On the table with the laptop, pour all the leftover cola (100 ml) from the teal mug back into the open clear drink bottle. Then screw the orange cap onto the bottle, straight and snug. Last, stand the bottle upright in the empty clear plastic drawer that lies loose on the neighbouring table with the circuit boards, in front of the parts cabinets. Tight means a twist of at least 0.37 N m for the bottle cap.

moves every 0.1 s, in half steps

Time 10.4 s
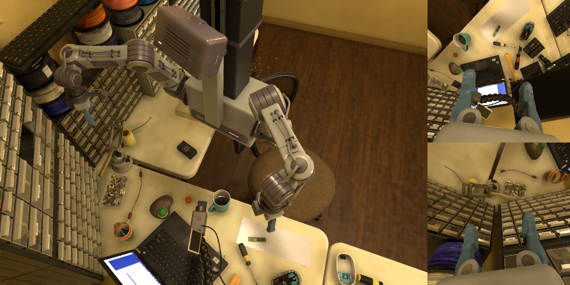C557 R383699411500600499530499405072e439645427 L532695314497600499528500404072e533642373

hold
hold
R504510493496502496500 L499510499500504506500
R509524481488506492500e496498510 L497524497499508513500
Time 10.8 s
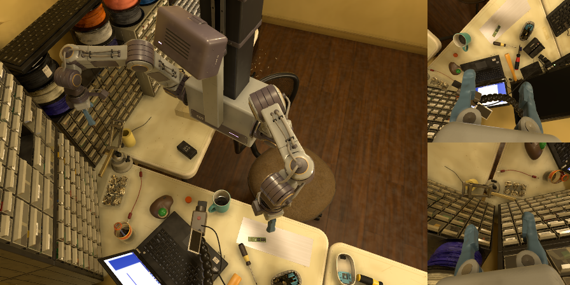C557 R383699411500600499530499405072e439645427 L532696314497600499528500404072e533642373

R518550462478512482500e486500512 L493548496494518524500e496502499
R528572444466518474500 L490572493490526534500
R535596426458528463500 L488600489480536542500
R542610413452536455500 L488622486472540545500
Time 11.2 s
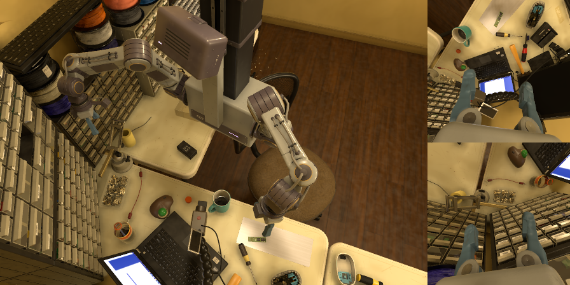C557 R386709404511598484521481404072e436645429 L531706313480598497516500401072e532643372

R546618406450546448500 L488636483460544537500
R546618403450552443500 L488644483451544526500
R544618405452560440500 L491646483447546508500e458548437
R543616406455566439500 L495646485443546494500e451558435
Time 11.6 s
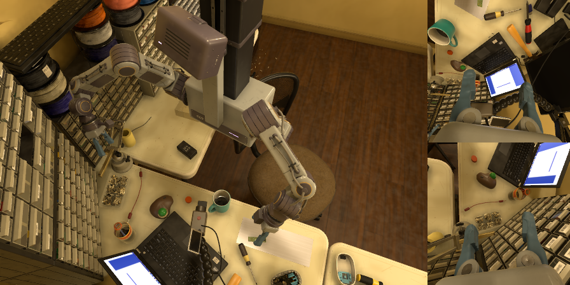C557 R393728388530583454487455411072e423652430 L528728310461590483493478403072e528648363

R539610411462570441500 L497640486444548478500
R535606415467570442500 L498632487445550468500
R531602420471574443500 L498616490452548464500
R529604421474576443500 L500596492459542465500e462554470
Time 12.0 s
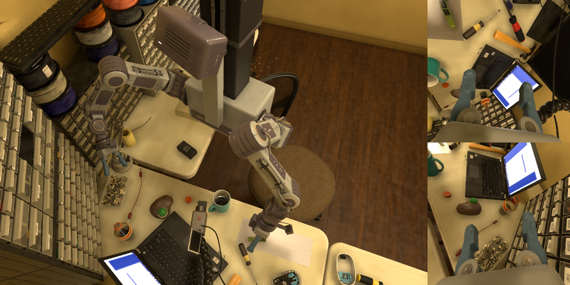C557 R399745374532561428442452434072e410664429 L527749308466588466464455418072e519659354

R529604421477580443500 L500570494469532471500e478536480
R527608424478584444500 L500548497479522478500e490520488
R520610431481586444500 L500526497488514486500e494510495
R512614440482588445500 Le497504497
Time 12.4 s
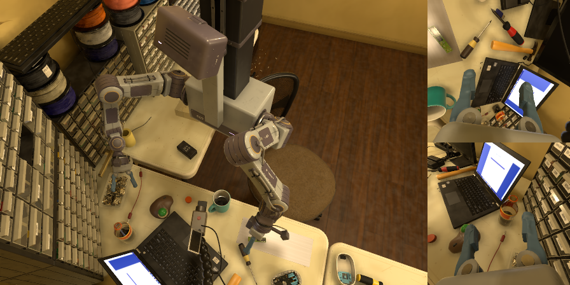C557 R404762361513544411409470472072e402683426 L527758307472587459446450432072e517663351

R504612452485584451500 L500504500
R499606463488578457500 L500502500
R496586477490564466500
R495564487493546475500
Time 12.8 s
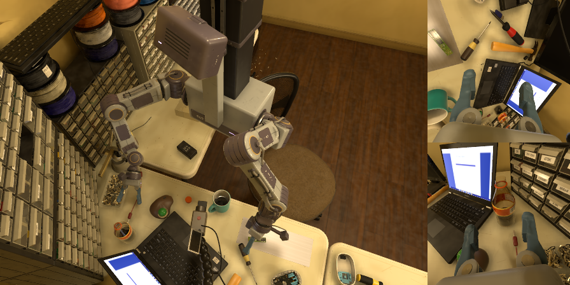C557 R404779354485538409401493514072e401704421 L527759307473587459445451433072e516664351

R497538494497528486500
hold
hold
hold
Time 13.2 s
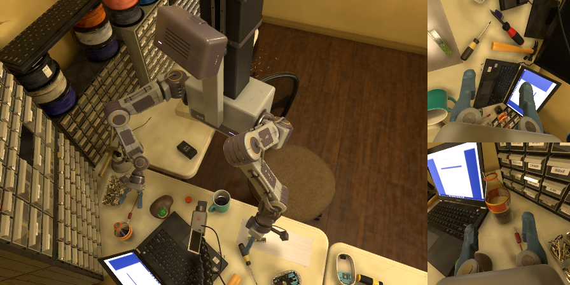C557 R404784353476537410403500526072e402709420 L527759307473587459445450433072e516664351

hold
R497504489
R492508476
R488514457
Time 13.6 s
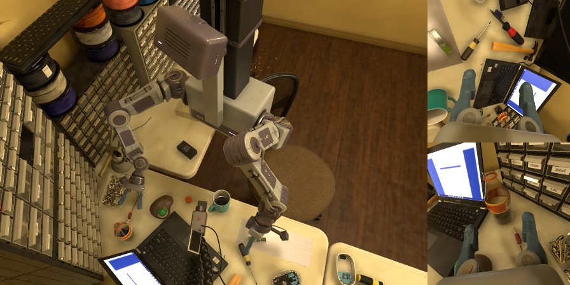C557 R403784352476537410403500526072e402709420 L527759307473587459445450433072e516664351

R485518440
R482524429
R479528423
R480528424
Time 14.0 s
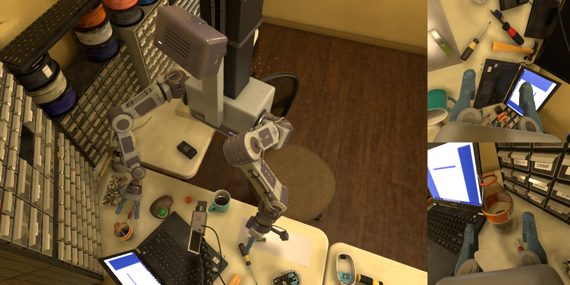C557 R400788342476537410403500526072e405713415 L527759307473587458445450433072e516664351

R482528429
R483524438
R487520450
R490514464
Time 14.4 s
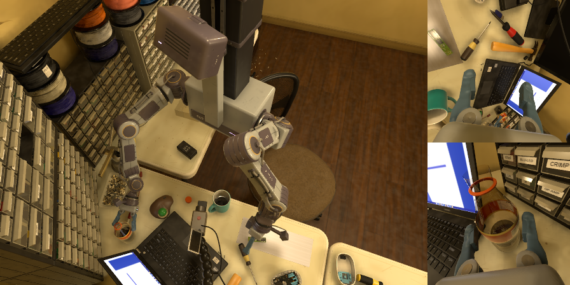C557 R397792331476537410403500526072e410719411 L527759307473587458445450433072e516664351

R495510476
R495506487
hold
hold
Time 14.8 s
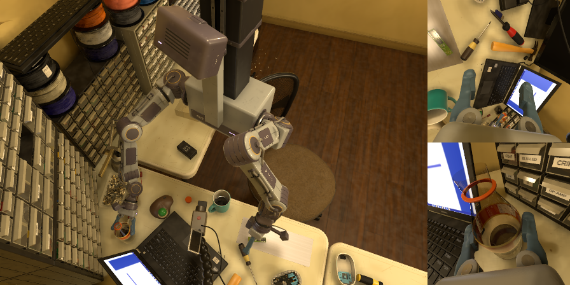C557 R397793328476537410403500526072e412721410 L527759307473587459445450433072e516664351

R500500500500500500481
hold
hold
hold
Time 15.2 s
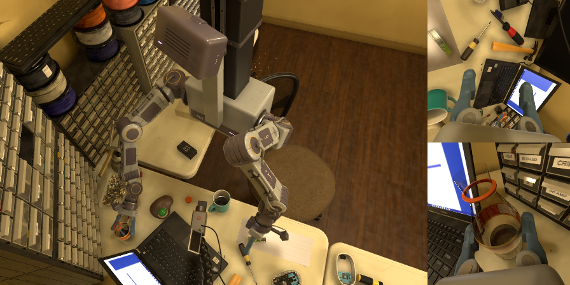C557 R397793328476537410403500526070e412721410 L527759307473587459445450433072e516664351

hold
hold
hold
hold
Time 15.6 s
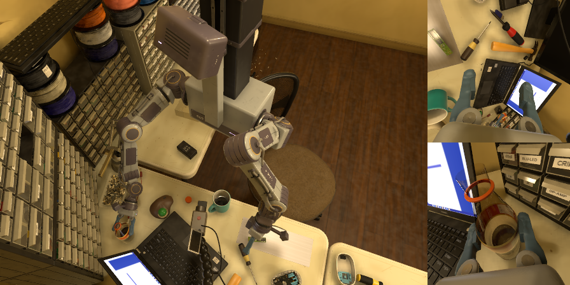C557 R397793328476537410403500526059e412721410 L527759307473587459445450433072e516664351

R500502500
R500502500500500500493
R500502500500500500504
hold
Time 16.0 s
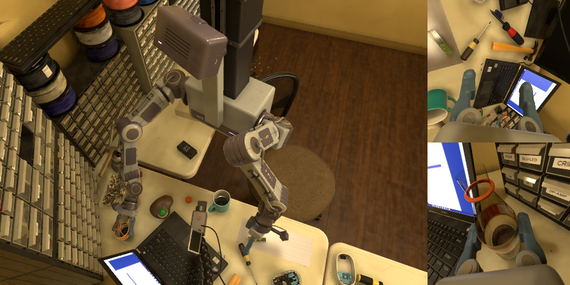C557 R397793328476537410403500526058e412721410 L527759307473587459445450433072e516664351

hold
hold
hold
hold
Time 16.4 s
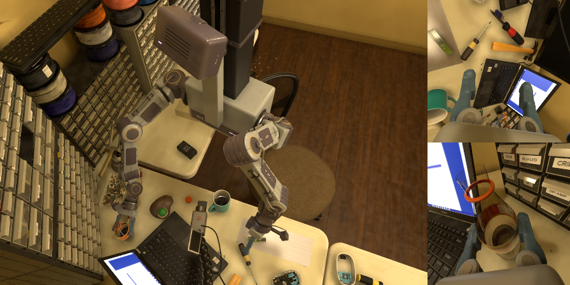C557 R397793328476537410403500526058e412721410 L527759307473587459445450433072e516664351

R500494503
R502486504
R503468514
R505452521
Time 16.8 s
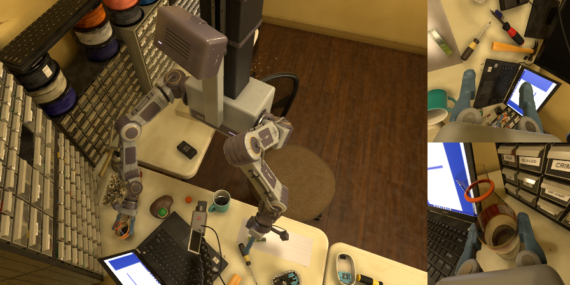C557 R397791329476537410403500526058e411719410 L527759307473587459445451433072e516664351

R511436541e461430527
R518426560
R531426581500496500500
R546432594500492500500
